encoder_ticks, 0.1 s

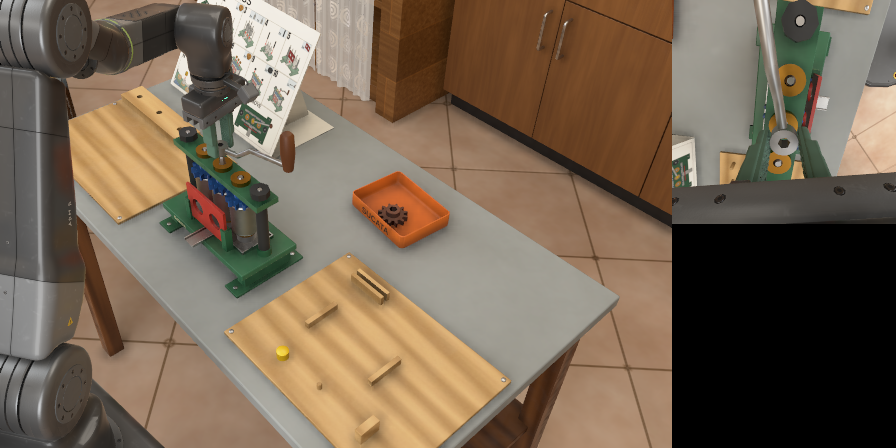R joints -29 36 73 0 72 113, 562 206 228, 0 0 -100, -99 -11 0, 28. Torso joints 443. Base. Camera -76 -620 994, 55 48 -68, 66 -75 1
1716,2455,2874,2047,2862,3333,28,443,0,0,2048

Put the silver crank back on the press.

1715,2457,2881,2046,2853,3334,0,443,0,0,2048
